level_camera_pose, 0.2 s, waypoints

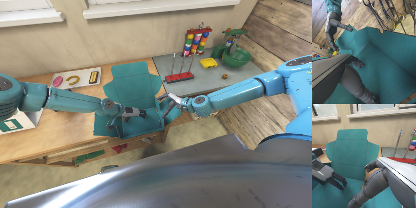R 31 499 304, -67 74 -12, -16 1 99, 96, tips 15 -13 123, 21 106 124, 4 107 126. L -127 594 277, -1 99 11, -96 2 -28, 96, tips 16 10 122, 21 -100 126, 4 -106 125. Base. Head -15 57. Camera 609, 0 84 54, 100 0 0
R508625326433574488484501599096t500500500i500500500m500500500 L468648319499599511404502472096t500500500i500500500m500500500 B500500500 E500500

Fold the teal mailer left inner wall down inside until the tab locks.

R507625327433573487485504599096t500499500i500500501 L468652318497599510404500472084t504497501i501510502m501500500
